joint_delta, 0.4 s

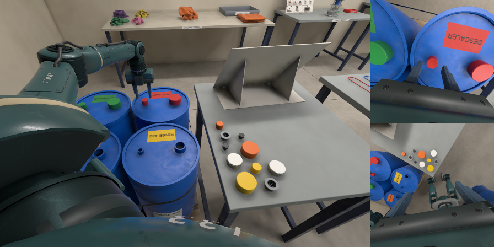R joints 151 -11 -131 49 -15 103 -135, 414 46 478, 0 0 -100, 0 -100 0, 110. L joints 83 66 -97 47 97 -78 25, 466 617 54, 0 0 -100, 70 -71 0, 48. Torso joints 417. Base. Head 40 44. Camera 92 53 499, 55 46 -69, 64 -77 0

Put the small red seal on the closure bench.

R499499500498500501500500 L484491502486505512494500 B500500500
